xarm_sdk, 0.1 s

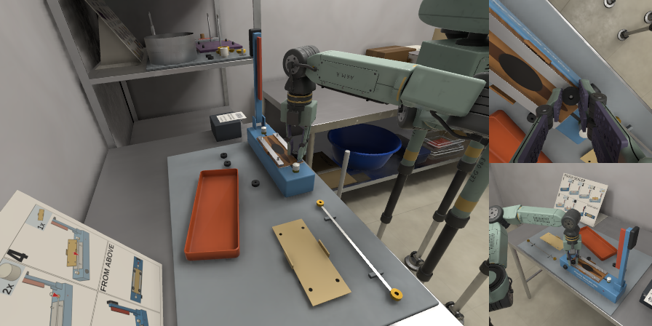R 606 52 906, 0 0 -100, -86 52 0, 22. Base. Camera 749 674 1281, 2 -84 -55, -100 2 -6
arm.set_servo_cartesian([605.8, 52.2, 906.3, -179.9, -0.1, -121.0])
arm.set_gripper_position(156)
base.move(0.0, 0.0, 0.0)

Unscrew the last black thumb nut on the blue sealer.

arm.set_servo_cartesian([605.8, 52.2, 905.8, -179.9, -0.2, -93.4])
arm.set_gripper_position(2)
